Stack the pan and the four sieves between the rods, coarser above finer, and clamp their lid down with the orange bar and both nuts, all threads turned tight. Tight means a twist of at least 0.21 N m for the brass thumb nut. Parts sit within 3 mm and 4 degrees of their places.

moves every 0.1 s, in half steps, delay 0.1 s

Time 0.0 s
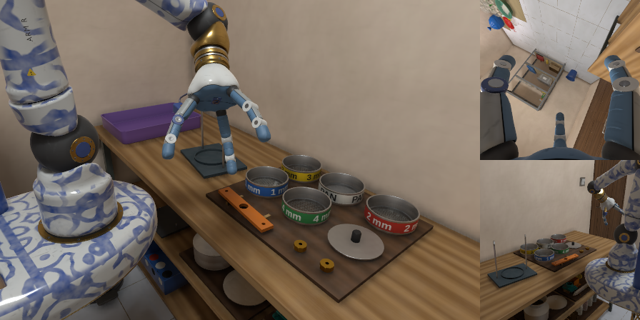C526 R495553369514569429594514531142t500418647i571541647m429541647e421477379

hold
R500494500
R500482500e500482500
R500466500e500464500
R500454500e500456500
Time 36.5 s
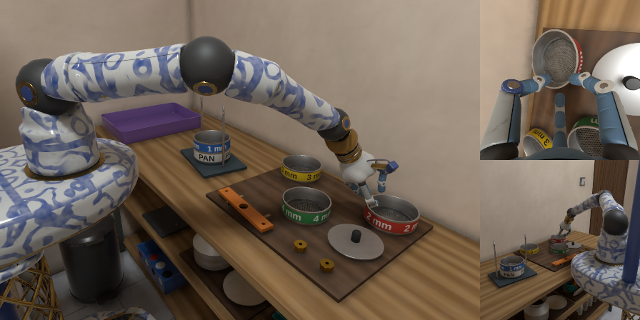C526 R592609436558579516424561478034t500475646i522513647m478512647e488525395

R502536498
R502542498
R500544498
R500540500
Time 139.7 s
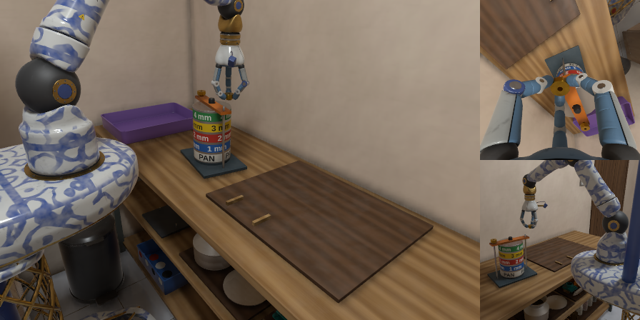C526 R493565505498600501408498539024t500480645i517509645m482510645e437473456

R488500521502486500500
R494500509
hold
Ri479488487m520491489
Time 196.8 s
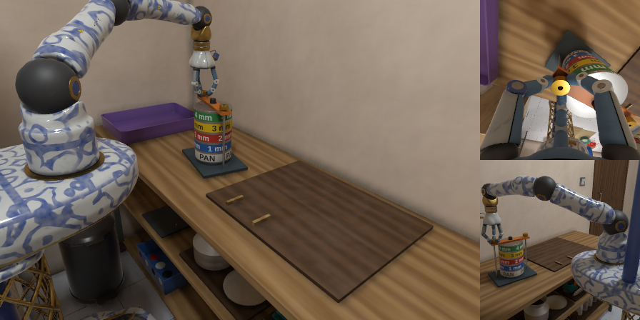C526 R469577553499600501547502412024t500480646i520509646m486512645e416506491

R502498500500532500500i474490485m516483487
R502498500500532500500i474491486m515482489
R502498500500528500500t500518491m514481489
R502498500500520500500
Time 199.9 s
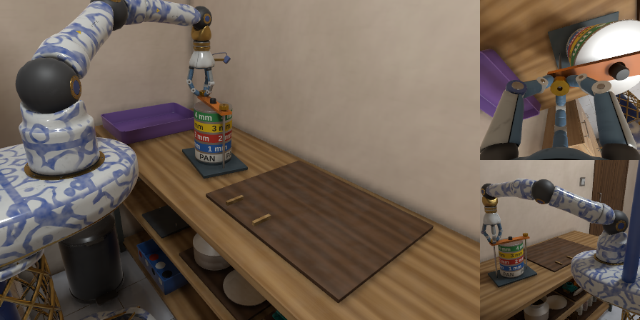C526 R469577553499600501469501405023t500480646i517510646m484510645e414509493

hold
hold
R500494500500514500500t501525486i471487481
R500494500500526500500
R500494498500530500500
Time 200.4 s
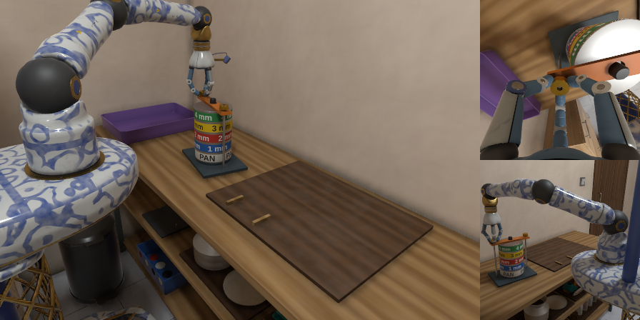C526 R469577553499600501465500406023t500480646i516511645m484510645e414509493

R500494498500528500500
R500494498500528500500t501525486i469487480m521479483
R499494496500528500500i467486478m522492488
R497494495500524500500t501523486i469484478m512511500
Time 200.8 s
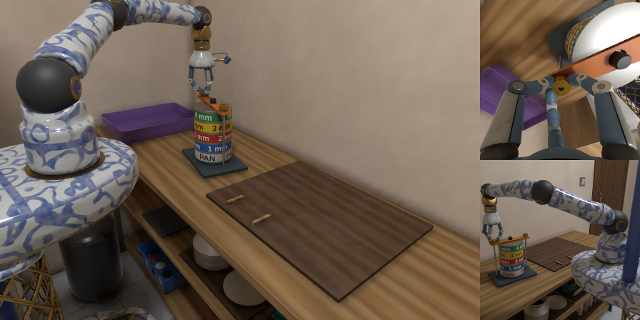C526 R470577554499600501448501415022t500483645i518511646m487487637e414509493

R494496493500520500500t501521488i471483480m506518506
Rt501520489i473482480m506520506
R491498494498504502500t501519489i474481479m509521505
Rt501518490i477482482m510523505
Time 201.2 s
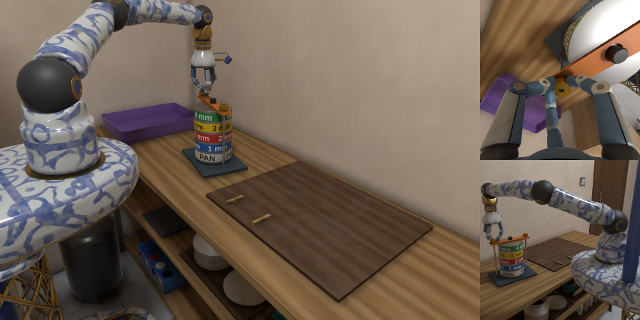C526 R471576554500600502437501423019t500485645i516511646m488487637e414509493

Rt501516491i478482483m510525505
Rt501512493i483487488m507518504
R489500494t500504498i494495497m501504502
Rt500499500i500501500m499500500
R489498494t500499500i500501500
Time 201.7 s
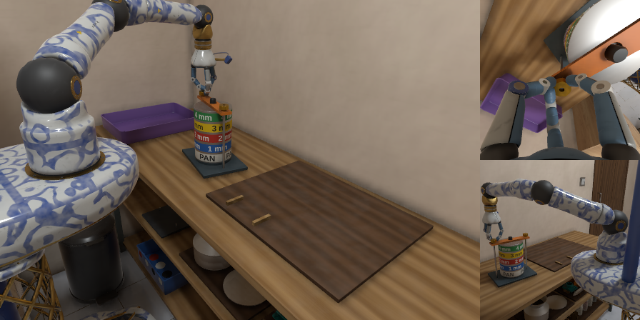C526 R471576554499600502436501424019t500484645i517509646m488487637e415509493

Rt500500499i501502500m498503501
Rt500501499i501502500m497504501
R496498499t500497499i504504500m491508504
R496490499t500489500i510507500m483522508
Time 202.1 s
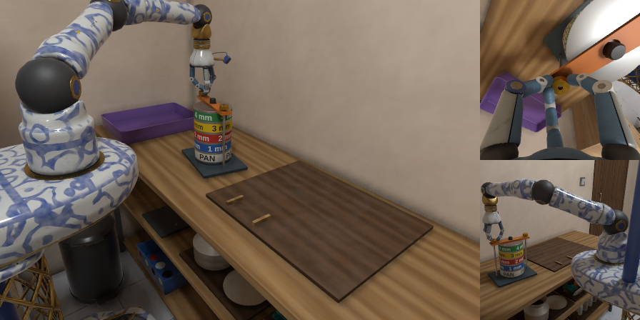C526 R469575553499600501436500423025t500479646i519511646m487487636e414509493

R498480498t500483500i511507500m476528509
R500462498500494500500t500487500i508504500m485524506
R499450494498486500500t500498501i501500500m498511503
R492450481498480500500t500498501i503501500m500506501
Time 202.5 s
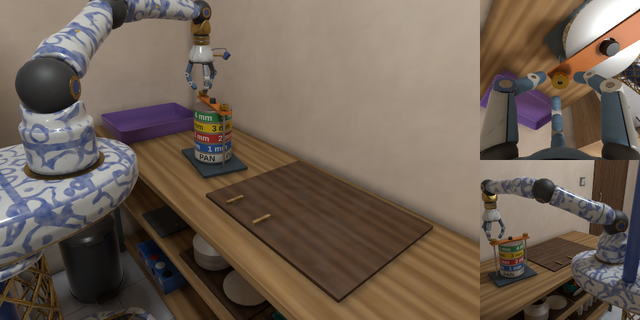C526 R469571553499600501437500422053t500465646i529517646m467512645e414507492

R484456464498476500500t500493500i508504500m496505500e466464485
R477466448498470498500t500492500m494505500
R473476436498468498500
R472482434498470498500
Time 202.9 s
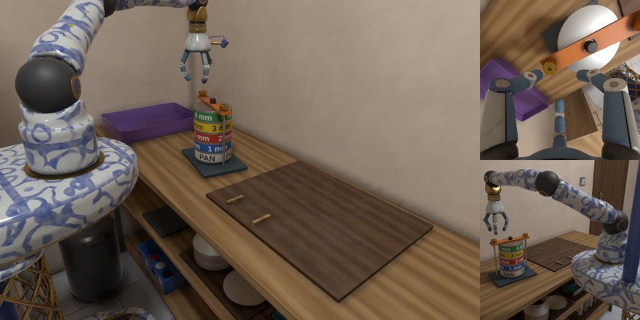C526 R466562546499600500453500412064t500459646i535520647m465519646e408499489

R474486442498472500500t500499500
R483490459498480500500
R491494475498490498500
R496496491498496498500
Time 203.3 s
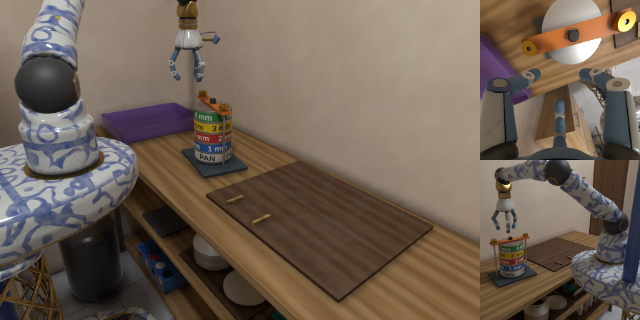C526 R461559534499600500471500404069t500457647i537521646m463521646e399489481

R498498498498498500500
hold
hold
hold
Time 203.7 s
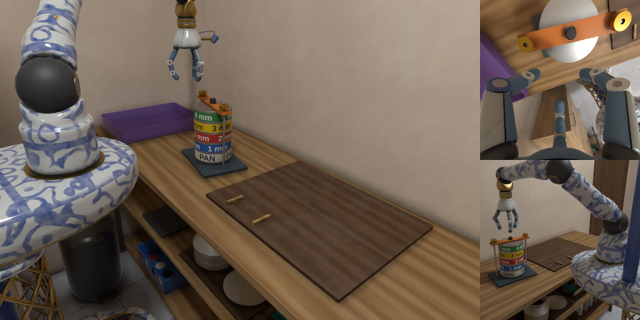C526 R460558533500600499473499404069t500457647i537521646m463521646e398488481

hold
R500502500
R500504502
hold
R500500500
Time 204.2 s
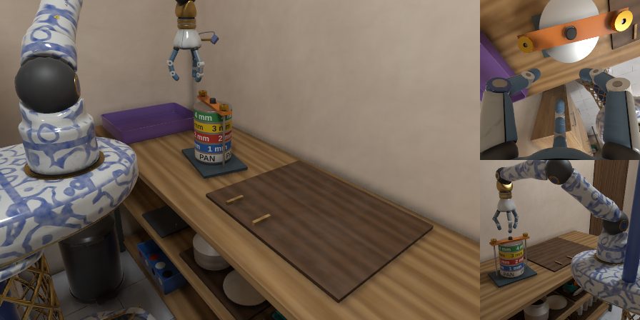C526 R460559533500600499473499404069t500457647i537521646m463521646e398489481

hold
R502498498t500503500i498499500m502499500
R509500492500496500500t500508500i493496500m507496500
R520502486500490500500t500512500i490494500m510494500
R536504474500480500500t500502500i497498500m503499500
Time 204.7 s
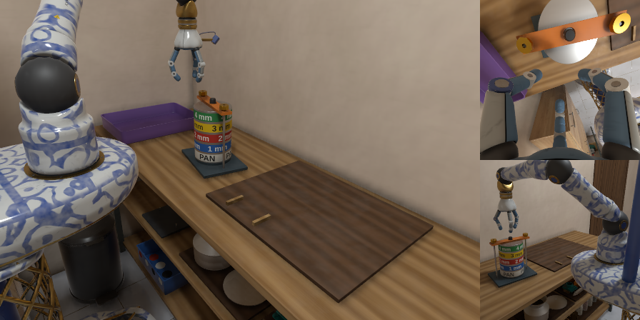C526 R461559532500600499475499403061t500462647i534519647m466519646e398488481

R550506463500474502500t500511497i486492496m514493496
R558508455500470502500t500504500i497499500m503499500
R562510453500466502500t500507499i493496498m507496498e536494495
R562512453500464500500t500514496i484491494m516490494
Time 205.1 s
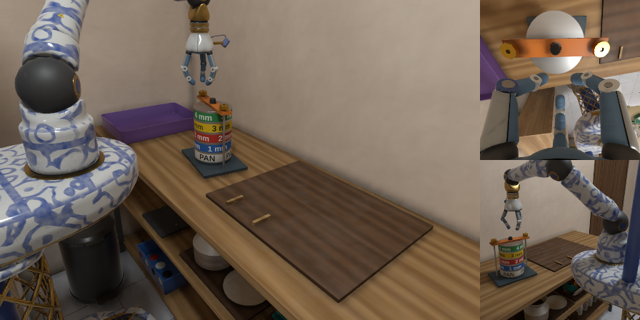C526 R472561524499600500496500400041t500471646i524514645m476514645e405486479

R562518453500466500500t500501500i498499500m502499500
R558524455500466502500t500496502i505503503m495503503
R553526460500470502500t500491503
R539524470500476500500
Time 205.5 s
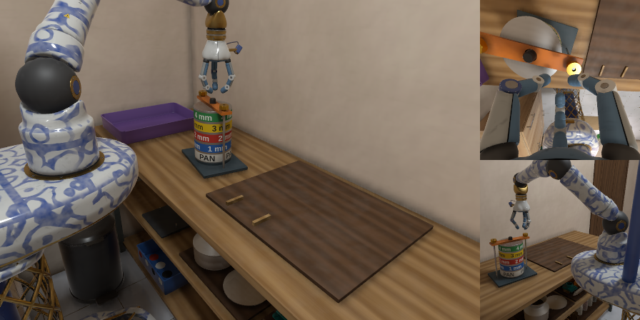C526 R485565514497600501522501402036t500473646i522513646m478513645e414485478

R527518480500482500500
R512508489
R504502497
hold
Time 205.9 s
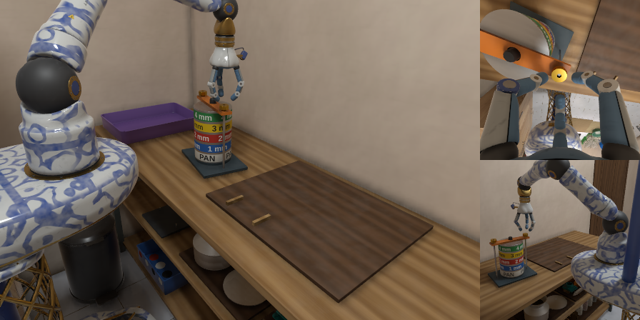C526 R490568510497600501532502405043t500470646i526515647m474515647e419485478

hold
R500512502
R503524504
R503532504
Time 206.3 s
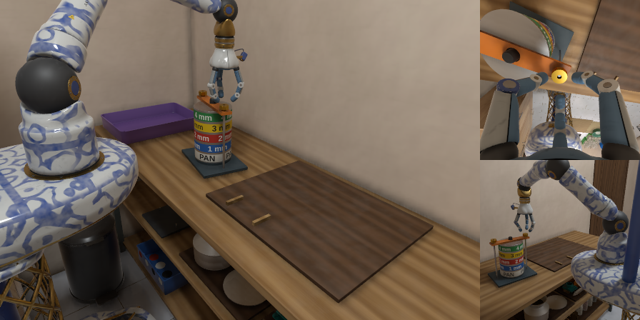C526 R489570511497600501532502405044t500470646i526515647m474515647e419486478

R502534502t500503500i497498500m503498500
R500528500t500508500i492495500m508495500
R500520500t500507500i495497499m505497499
R500510500t500507498i490494496m510494496
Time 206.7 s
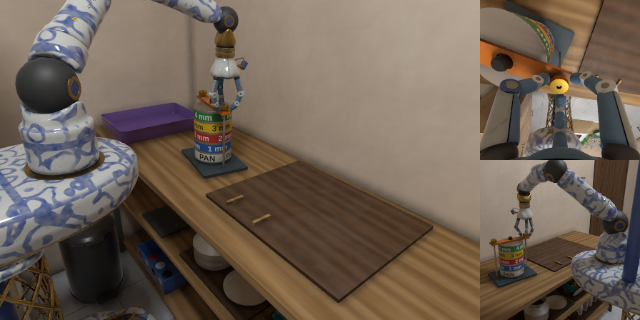C526 R490577511497600501531501405034t500475647i522513647m478513647e421488480

Rt500501500i498499500m502499500
R500500500i497498501
Rt500507498i493496497m507496497
Rt500517492i481489488m520488488
R500500500500510500500t500521489i476486483m525485483
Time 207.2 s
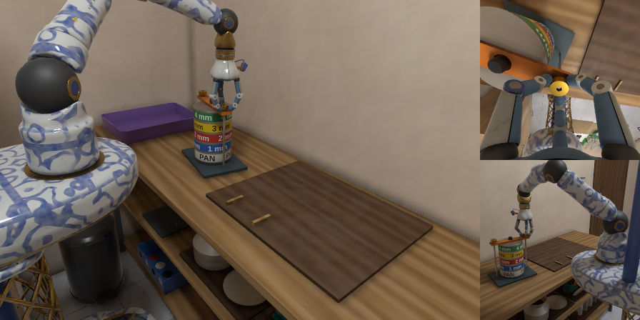C526 R490577511497600501531502405026t500478646i517510646m482511646e421489480

R500498500500520500500
R500498500500524500500t500521489i476486483m524484483
R500498500500524500500t500523488i473485481m525482481
R500496500500524500500m524480482
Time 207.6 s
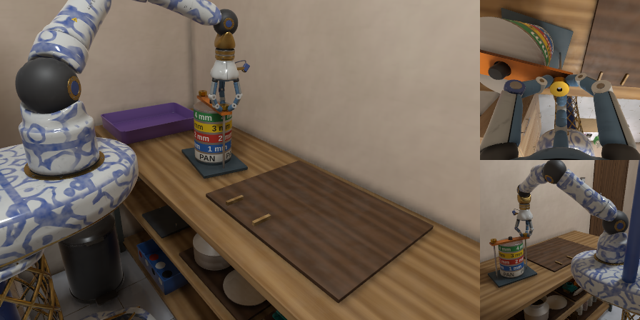C526 R490578511497600501518501402023t500479645i518508645m485512645e420489481

R502496502500524500500i471487480m522479482e492510510
R502496502500518500500
R502496502500512498500t500522488i469489480m520477483
R502496500500510498500
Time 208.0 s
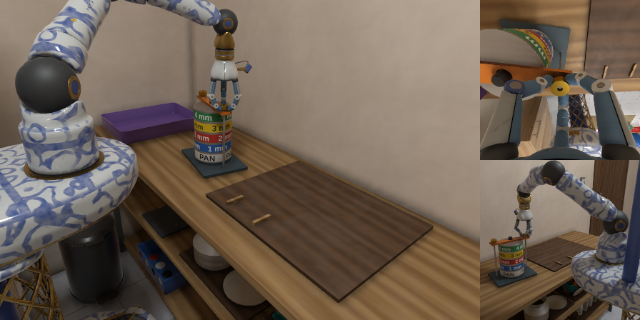C526 R489578511497600501505501400024t500480645i519507645m488514644e419491482

R502496500500510500500m519475483
R500500500500500500500
Ri467491480m518474482
hold
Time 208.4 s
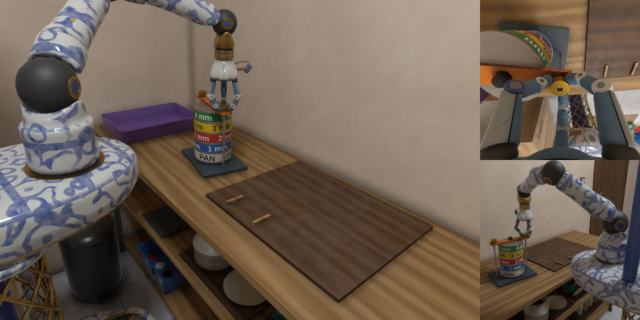C526 R489578511498600501504501400024t500479645i519507645m488514644e418491483

Rm517473482
hold
Rt501521489i468490480m517474483
Rt500511495i484495492m510488493
R500498500t500500499i499500500m501500500
Rt500499500i501501500m499501500
R502498500t500499500m498500500
R502498500t500498500i501501500m498500500
R500498500t500497500i502502500m497500500
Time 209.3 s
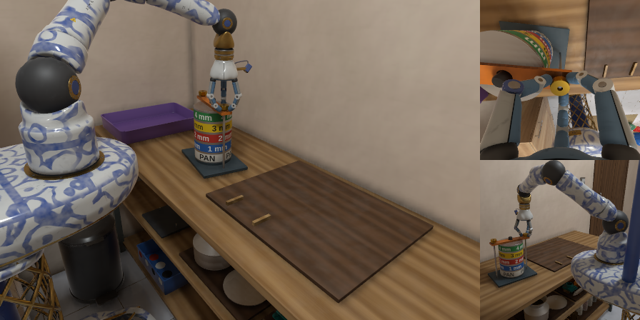C526 R489578511498600501503501400028t500477646i521508646m486516645e418491482

R500490500t500490500i508507500m488503500
R500480500i507507501m487502501
R498466498t500494501i505506501m490501501
R497452496t500499501
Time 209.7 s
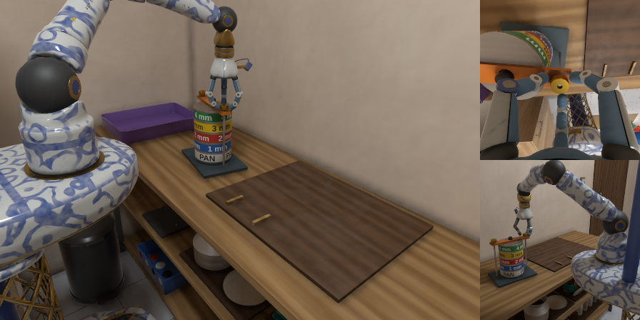C526 R490575511498600501503501400043t500469646i527513646m477517645e418490482

R489450488t500495501i505504500m493502501
R479456476t500490500i509506500m490505500
R465466460
R456474446m494503500
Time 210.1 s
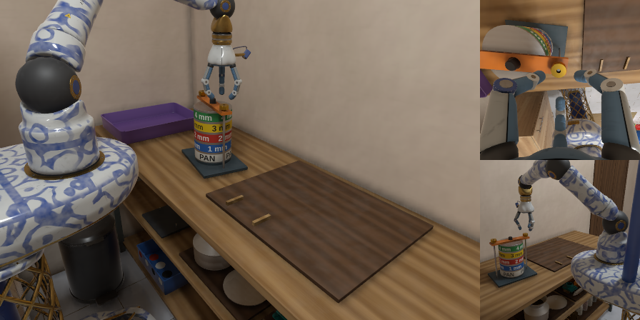C526 R487566509498600501503501400057t500463647i532518647m469519647e415484478

R454480444
R457484452i501501500e460468463
R468490464
R481494477
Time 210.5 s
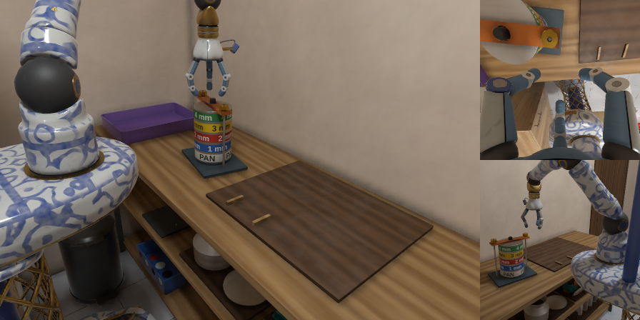C526 R478561497498600502503502400069t500457647i537521647m463522647e406475468

R491496487
hold
hold
hold
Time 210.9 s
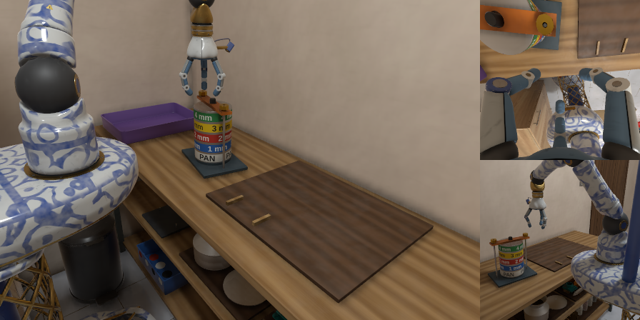C526 R475560494498600501503501400069t500457647i537521647m463522647e404473466

hold
hold
hold
hold
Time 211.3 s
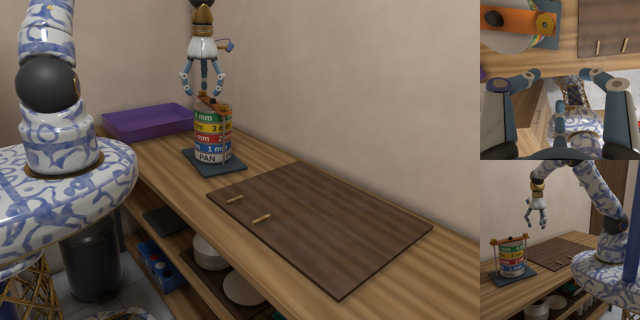C526 R475560494498600501503501400069t500457647i537521647m463522647e404473466

hold
hold
hold
hold
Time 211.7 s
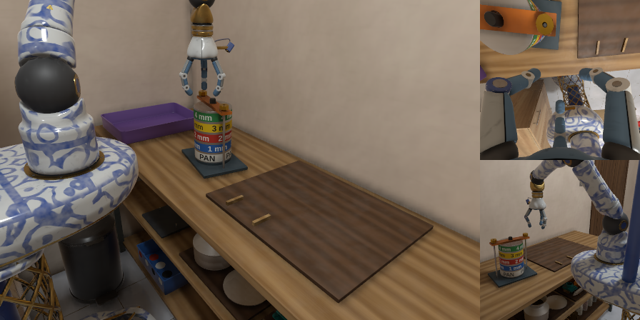C526 R475560494498600501503501400069t500457647i537521647m463522647e404473466

done
